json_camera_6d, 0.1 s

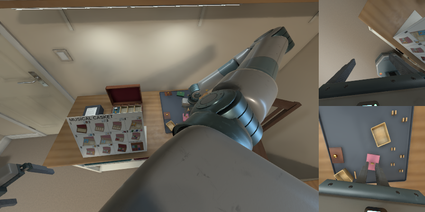R 220 68 842, -1 61 79, 99 9 -6, 25. L -552 349 463, 0 61 79, 64 -61 47, 128. Base. Head -50 52. Camera 770, 0 -61 -79
{"right": {"position": [0.220, 0.068, 0.842], "rotation": [0.111, -0.785, 0.609, 0.994, 0.091, -0.063], "gripper": 0.025}, "left": {"position": [-0.552, 0.349, 0.463], "rotation": [-0.765, -0.508, 0.396, 0.644, -0.605, 0.468], "gripper": 0.128}, "base": [0.000, 0.000, 0.000], "head": [-0.871, 0.908]}

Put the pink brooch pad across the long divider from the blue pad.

{"right": {"position": [0.221, 0.069, 0.843], "rotation": [0.112, -0.786, 0.608, 0.994, 0.090, -0.066], "gripper": 0.025}, "left": {"position": [-0.552, 0.349, 0.463], "rotation": [-0.765, -0.508, 0.396, 0.644, -0.606, 0.467], "gripper": 0.128}, "base": [0.000, 0.000, 0.000], "head": [-0.871, 0.908]}
